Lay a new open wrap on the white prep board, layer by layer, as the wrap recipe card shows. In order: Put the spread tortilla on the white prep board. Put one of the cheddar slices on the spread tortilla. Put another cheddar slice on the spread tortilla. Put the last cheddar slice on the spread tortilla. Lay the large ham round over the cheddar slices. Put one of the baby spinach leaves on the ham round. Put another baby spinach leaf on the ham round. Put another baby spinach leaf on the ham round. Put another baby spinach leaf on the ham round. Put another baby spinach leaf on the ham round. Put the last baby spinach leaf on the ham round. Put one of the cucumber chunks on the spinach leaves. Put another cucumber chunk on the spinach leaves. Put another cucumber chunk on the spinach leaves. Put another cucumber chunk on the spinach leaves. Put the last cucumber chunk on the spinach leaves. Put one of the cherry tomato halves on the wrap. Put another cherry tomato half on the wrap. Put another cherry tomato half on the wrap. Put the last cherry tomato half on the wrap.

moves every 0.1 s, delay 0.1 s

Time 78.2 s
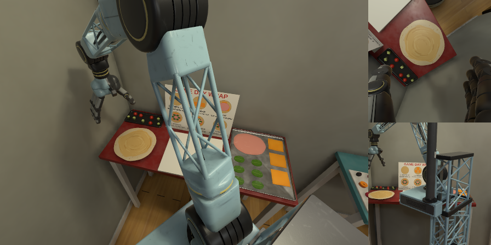C544 R417633408500600500421500439152t500408676i530590678m500590678r470590678e493516334

hold
B496500495
B487500483
B474501468
R503498500 B463502453
R503499500 B455502443
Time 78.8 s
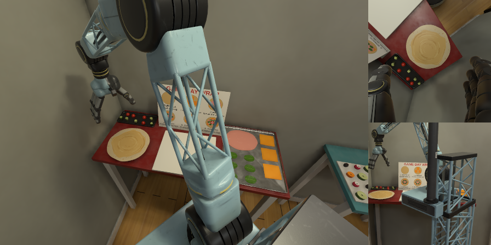C544 R418633408500600499420500439152t500408676i530590678m500590678r470590678e491516335

R502500500 B450503439
B449503437
B452503441
B459502450
B469501463
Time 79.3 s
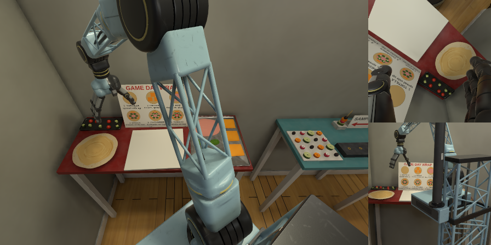C544 R418632408500600499420499439152t500408676i530590678m500590678r470590678e490516335

B481501478
R498501500
R497501500
hold
hold
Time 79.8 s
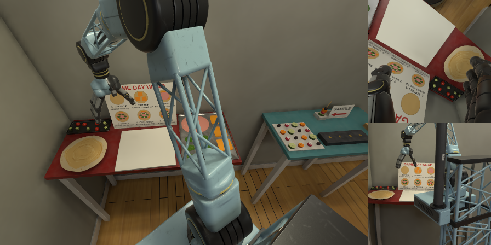C544 R418633408500600499421499439152t500408676i530590678m500590678r470590678e493516334

hold
hold
hold
hold
hold
Ri500504498r500504498
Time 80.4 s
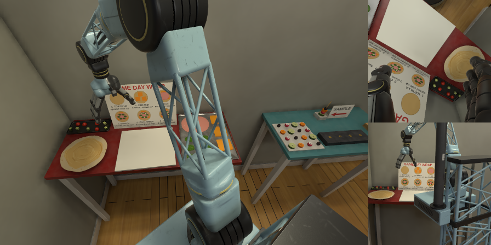C544 R417633408500600499420500439152t500408676i530590678m500590678r470590678e493516334

Ri500515493r500515493
Ri500524487r500524487
Ri500527483r500527483
Ri500520485r500520485
hold
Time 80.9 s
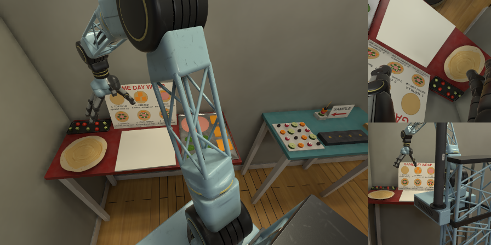C544 R417633408500600499420500439152t500407676i530617663m500590678r470617663e493516334

hold
Ri500502498r500502498
R500501500t500501500m500499500
R496510499499503502500t500504500m500496500
R490523497498508504500t500508500m500492500
R484535496498511506500t500510500m500491500
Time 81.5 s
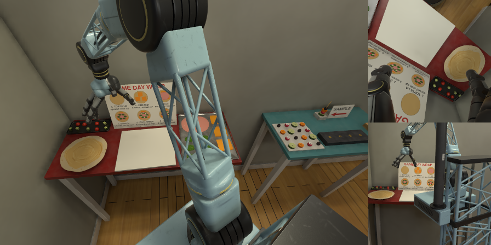C544 R417634408499600499419498441152t500409676i530624657m500588678r470624657e492516335

R481542495498514508500t500510500m500490500
R480546494497515509500t500509499m500490499
R480546494497515509500t500507499m500490499
R480544494497515509500t500506500m500490500
R480542493497515509500t500506500m500490500
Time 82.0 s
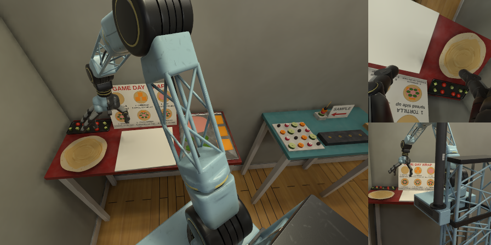C544 R407656405486599496408485463125t500423676i530624657m500572678r470624657e487522343

R480539493498515509500t500507500m500489500
R479538494498514508500t500508500m500489500
R476539492498509506500t500508500m500489500
R473540492t500509500m500489500
R474535493t500509500m500488500
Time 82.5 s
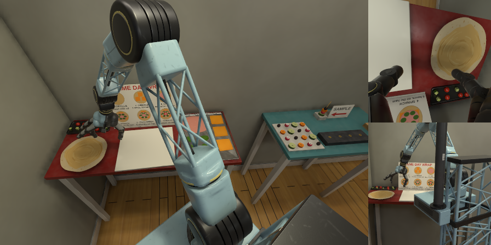C544 R395678401472596496405472488099t500433676i530624657m500556678r470624657e479531353

R478526494501500501500t500509500m500488500
R487515496t500509499m500488500
Rt500509500m500489500
Rt500509500m500489500
R500499499t500510500m500488500
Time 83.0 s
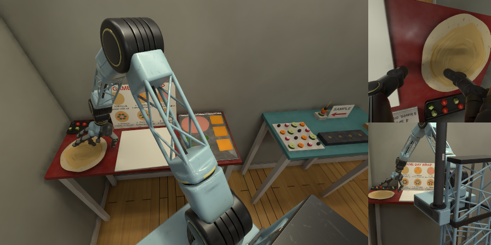C544 R386690399471596496405471489069t500445676i530624657m500538678r470624657e471539357

Rt500511500m500495500
Rt500512500m500495500
Rt500512500m500497500
Rt500512500
Rt500512500
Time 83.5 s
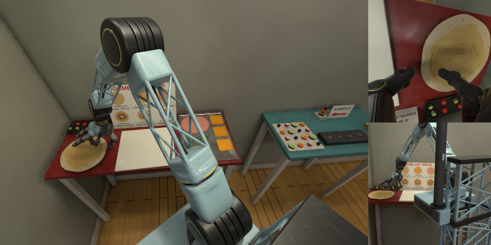C544 R386690398471596496405471489043t500460676i530624657m500527678r470624657e471538357

Rt500504499i500499501m500493498r500499501
Rt500501500i500501500m500499500r500501500
Rt500503500
Rt500505499i500498502m500496499r500498502
R500506500t500510497i500494505m500488496r500494505
